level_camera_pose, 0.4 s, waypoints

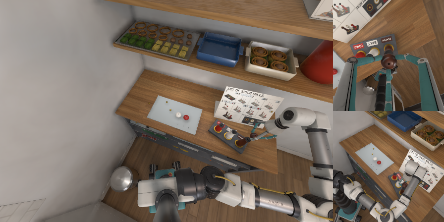R 574 773 241, 0 100 0, 10 0 -99, 44, tips 0 -27 199, 25 15 199, -25 15 199. Base. Camera 1011, -1 87 49, 100 1 0
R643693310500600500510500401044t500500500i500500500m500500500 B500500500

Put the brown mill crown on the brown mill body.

R644695310500600501511501401030t500513497i482491495m517490494
